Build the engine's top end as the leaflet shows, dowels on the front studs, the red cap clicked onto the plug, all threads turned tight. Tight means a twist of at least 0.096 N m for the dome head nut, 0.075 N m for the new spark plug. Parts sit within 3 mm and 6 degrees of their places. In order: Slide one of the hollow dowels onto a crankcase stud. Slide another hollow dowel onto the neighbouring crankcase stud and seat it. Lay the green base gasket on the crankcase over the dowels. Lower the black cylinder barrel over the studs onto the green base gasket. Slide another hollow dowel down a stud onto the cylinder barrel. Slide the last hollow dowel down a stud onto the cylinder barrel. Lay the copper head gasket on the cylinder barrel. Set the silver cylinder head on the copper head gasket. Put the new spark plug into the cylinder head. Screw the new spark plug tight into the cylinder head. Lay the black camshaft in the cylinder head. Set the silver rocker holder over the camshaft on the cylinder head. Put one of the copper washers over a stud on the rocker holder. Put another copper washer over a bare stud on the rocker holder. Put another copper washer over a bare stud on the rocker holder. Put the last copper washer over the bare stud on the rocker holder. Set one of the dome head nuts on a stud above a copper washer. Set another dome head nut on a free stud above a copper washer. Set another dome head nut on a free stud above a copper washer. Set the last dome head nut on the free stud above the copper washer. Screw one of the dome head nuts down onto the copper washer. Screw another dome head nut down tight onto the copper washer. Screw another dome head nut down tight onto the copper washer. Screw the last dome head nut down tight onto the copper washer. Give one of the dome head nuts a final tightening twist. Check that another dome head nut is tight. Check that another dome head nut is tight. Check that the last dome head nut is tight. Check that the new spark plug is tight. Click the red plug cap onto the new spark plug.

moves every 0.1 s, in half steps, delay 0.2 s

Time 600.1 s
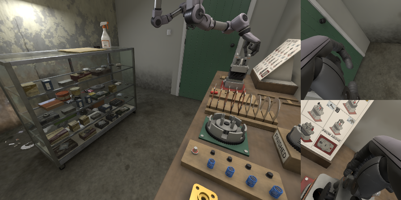C527 R665530474500600500580500441005t514536624i521555625m505556625r488543556l472540551e565475474 L605488634500600500406500467013t515473609i523434610m505457574r489460566l473463559e514472600

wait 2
Rt509530487i499487495m500485492
Rt503511497i500496499m500495498
Rt500499500i500500499m500501500
Ri500500499
R500500500i500500499m500501500
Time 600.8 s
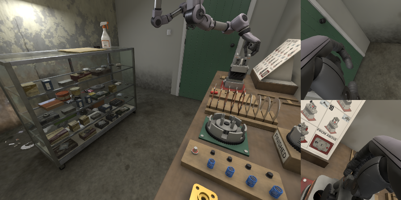C527 R665529473500600500576500435006t514535624i521556625m505556625r488543556l472540551e566475475 L605488634500600500406500467013t515473609i523434610m505457574r489460566l473463559e514472600

Rt500499499i500501500m500502500
Rt500497500i500503501m500504500
Rt501493500i501507501m500507500r500499503l500499502
Ri501508501m500507501r500497506l500499504
Ri501507500m500505500r500497506l500499505
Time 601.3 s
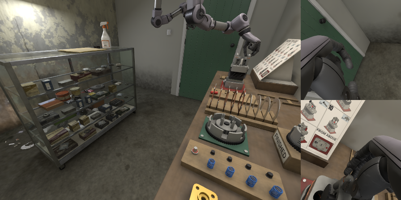C527 R665529473500600500576500435014t514531624i522559625m505561625r488543556l472540551e566475475 L605488634500600500406500467013t515473609i523434610m505457574r489460566l473463559e514472600

Rt501499501m500503500r500498506l500499505
Rr500500505l500499504
Rl500499503
Rr500500502l500499502
hold
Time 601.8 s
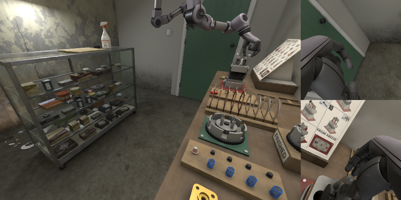C527 R665529473500600500576500435024t515527625i522566625m505566625r489540566l473538558e566475475 L605488634500600500406500467013t515473609i523434610m505457574r489460566l473463559e514472600

R500498500
R500494500
R500488500
R500480500
R498472499501496503500
R496470498501490507500
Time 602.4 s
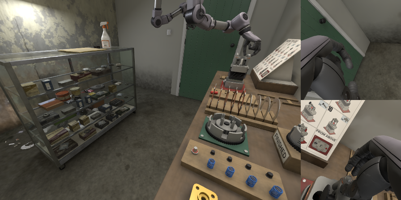C527 R665527473500600500576500435024t515527625i522566625m505566625r489540566l473537559e566475475 L605488634500600500406500467013t515473609i523434610m505457574r489460566l473463559e514472600

R496472498499482511500
R495476497499474517500
R491474496501466522500
R489472495502460525500
R486474496501452527500
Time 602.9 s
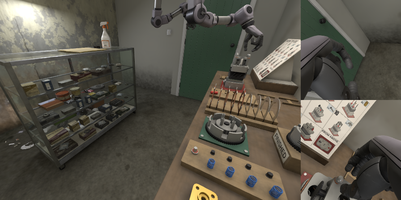C527 R663519473488599499587510451024t515527625i522566625m505566625r489540566l473537559e567474471 L605488634500600500406500467013t515473609i523434610m505457574r489460566l473463559e514472600

R486480498503448526500
R486488498504446524500
R486494496506444520500
R484498497507444519500
R484500497508444517500
